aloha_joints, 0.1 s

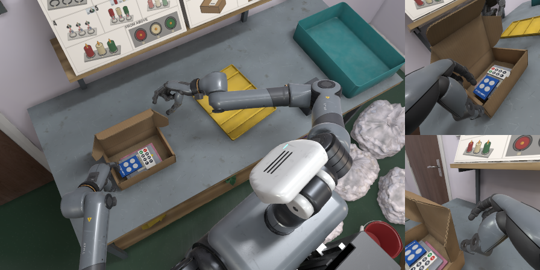R joints 34 61 -53 110 49 -20 64, 607 -81 181, 4 68 -73, 97 15 20, 28, tips 17 16 124, 26 77 125, 6 44 75, -13 40 66. L joints 5 61 -20 120 71 -47 0, 510 206 120, -2 -27 -96, -80 58 -15, 29, tips 16 -15 124, 26 -77 125, 6 -44 75, -13 -40 67. Torso joints 657. Base. Camera 59 226 1189, 32 -30 -90, -64 -76 3
[0.080, 1.070, -0.354, 2.099, 1.244, -0.819, -0.005, 0.30, 0.016, -0.015, 0.124, 0.026, -0.077, 0.125, 0.006, -0.044, 0.075, -0.013, -0.040, 0.067, 0.596, 1.068, -0.927, 1.925, 0.852, -0.357, 1.116, 0.29, 0.017, 0.016, 0.124, 0.026, 0.077, 0.125, 0.006, 0.044, 0.075, -0.013, 0.040, 0.066, 0.657, 0.000, 0.000, 0.000]

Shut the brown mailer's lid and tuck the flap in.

[0.152, 1.105, -0.270, 1.918, 1.601, -0.951, -0.234, 0.30, 0.017, -0.015, 0.123, 0.027, -0.076, 0.125, 0.006, -0.044, 0.076, -0.013, -0.040, 0.067, 0.597, 1.067, -0.930, 1.919, 0.862, -0.347, 1.112, 0.29, 0.017, 0.016, 0.124, 0.027, 0.077, 0.125, 0.006, 0.044, 0.074, -0.013, 0.040, 0.066, 0.656, 0.000, 0.000, 0.000]
